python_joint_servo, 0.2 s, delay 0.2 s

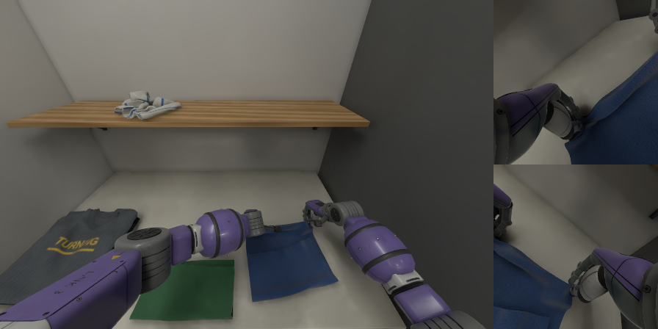R joints 29 29 -19 79 33 -51 0, 535 -263 865, 8 1 -100, 98 18 8, 0, tips 16 44 122, 24 58 126, 4 55 125, -12 50 122. L joints 60 6 -89 61 17 -56 79, 523 -33 821, 3 0 -100, -100 -1 -3, 0, tips 16 -43 122, 23 -58 125, 3 -57 124, -13 -53 122. Torso joints 539. Base. Head 0 34. Camera 93 0 1452, 83 0 -56, 0 -100 0
right.servo_j([0.510, 0.512, -0.335, 1.371, 0.583, -0.883, 0.002])
right.gripper.move(0.000)
right.move_thumb(0.016, 0.044, 0.122)
right.move_index(0.024, 0.058, 0.126)
right.move_middle(0.004, 0.055, 0.125)
right.move_ring(-0.012, 0.050, 0.122)
left.servo_j([1.056, 0.109, -1.549, 1.057, 0.298, -0.983, 1.383])
left.gripper.move(0.000)
left.move_thumb(0.016, -0.043, 0.122)
left.move_index(0.023, -0.058, 0.125)
left.move_middle(0.003, -0.057, 0.124)
left.move_ring(-0.013, -0.053, 0.122)
torso.move(0.539)
base.move(0.000, 0.000, 0.000)
head.move(-0.001, 0.599)

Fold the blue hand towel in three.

right.move_thumb(0.018, 0.067, 0.110)
right.move_index(0.020, 0.039, 0.118)
right.move_middle(0.004, 0.048, 0.121)
left.servo_j([1.062, 0.165, -1.532, 1.239, 0.258, -1.124, 1.442])
left.move_thumb(0.019, -0.064, 0.111)
left.move_index(0.020, -0.041, 0.118)
left.move_middle(0.004, -0.050, 0.121)
head.move(-0.003, 0.598)
